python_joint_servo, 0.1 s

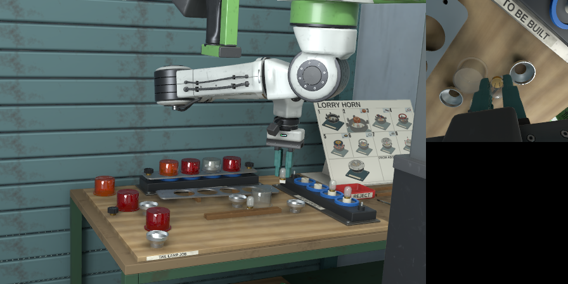R joints -42 81 98 126 -78 -88 -41, 631 -114 113, 0 0 -100, -69 -72 0, 18. Torso joints 482. Base. Camera -745 737 511, 89 -41 -20, -41 -91 5
arm.servo_j([-0.731, 1.420, 1.710, 2.193, -1.368, -1.543, -0.707])
arm.gripper.move(0.018)
torso.move(0.482)
base.move(0.000, 0.000, 0.000)

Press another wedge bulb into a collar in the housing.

arm.servo_j([-0.637, 1.419, 1.702, 2.136, -1.374, -1.539, -0.586])
arm.gripper.move(0.009)
